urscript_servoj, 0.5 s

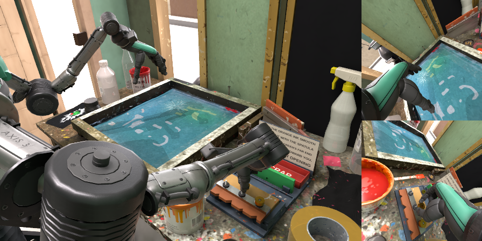R joints 62 69 -73 81 114 -48 -57, 518 -352 99, 0 2 -100, 61 79 2, 5, tips 13 33 124, 16 60 125, 7 45 62, -10 43 56, -22 42 51. L joints 38 7 -18 107 5 -99 20, 556 125 234, 0 0 -100, -100 0 0, 96, tips 15 12 123, 21 -106 124, 4 -106 125, -13 -107 122, -28 -104 102. Torso joints 259. Base. Camera 118 -705 597, 48 72 -51, 81 -58 -7
servoj([1.0832, 1.2038, -1.2766, 1.4156, 1.9874, -0.8404, -1.0015]) # right
rq_move(242) # right
set_thumb([0.013, 0.033, 0.124]) # right
set_index([0.016, 0.060, 0.125]) # right
set_middle([0.007, 0.045, 0.062]) # right
set_ring([-0.010, 0.043, 0.056]) # right
set_little([-0.022, 0.042, 0.051]) # right
servoj([0.6579, 0.1253, -0.3187, 1.8606, 0.0891, -1.7304, 0.3447]) # left
rq_move(0) # left
set_thumb([0.015, 0.012, 0.123]) # left
set_index([0.021, -0.106, 0.124]) # left
set_middle([0.004, -0.106, 0.125]) # left
set_ring([-0.013, -0.107, 0.122]) # left
set_little([-0.028, -0.104, 0.102]) # left
set_torso([0.259])
set_base([0.000, 0.000, 0.0000])

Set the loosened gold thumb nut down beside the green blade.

servoj([1.0987, 1.2386, -1.3138, 1.5027, 1.8405, -0.7178, -0.7067]) # right
rq_move(255) # right
set_thumb([0.016, 0.040, 0.122]) # right
set_index([0.017, 0.053, 0.123]) # right
set_middle([0.007, 0.044, 0.063]) # right
set_ring([-0.011, 0.043, 0.056]) # right
set_little([-0.021, 0.041, 0.052]) # right
servoj([0.6573, 0.1256, -0.3186, 1.8623, 0.0890, -1.7310, 0.3448]) # left
set_base([0.000, 0.000, -0.0005])
